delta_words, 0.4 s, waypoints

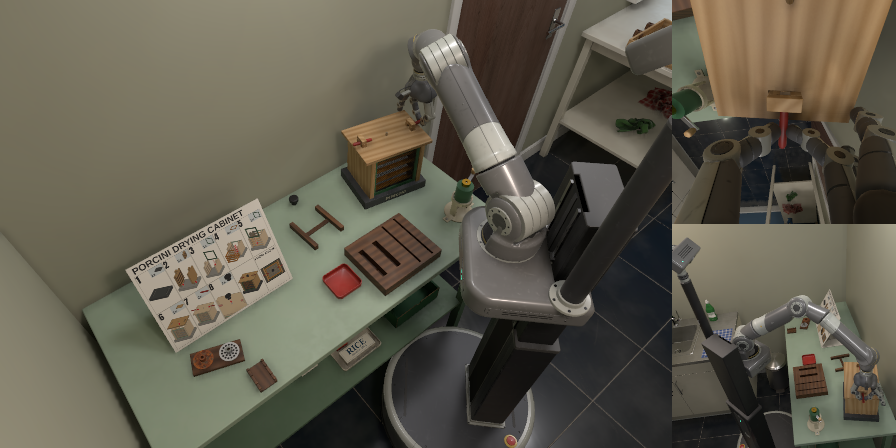R 286 1105 1392, 10 100 2, -44 2 90, 5, tips 0 -16 175, 30 95 177, 0 12 178, -30 95 177. Base. Camera 1357, -1 77 64, 100 1 0

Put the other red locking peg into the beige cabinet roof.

R left 8 down 1 near 3 tipaway 0 close 5t500510496i500500500m500484493r500500500 B500500500
